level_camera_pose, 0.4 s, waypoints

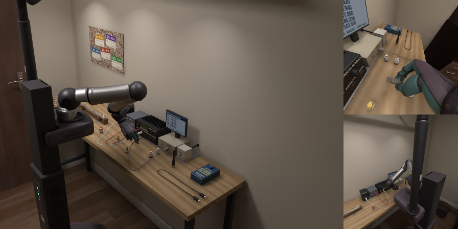R -188 893 1663, 30 93 21, 54 2 -84, 8, tips 15 33 124, 24 56 126, 7 56 125, -10 43 56, -22 42 51. Base. Camera 969, 2 40 92, 100 -4 0
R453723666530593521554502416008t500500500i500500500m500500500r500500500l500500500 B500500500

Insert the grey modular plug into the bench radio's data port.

R466728673516599504549496413000t503525490i497486494m499491496l501499501
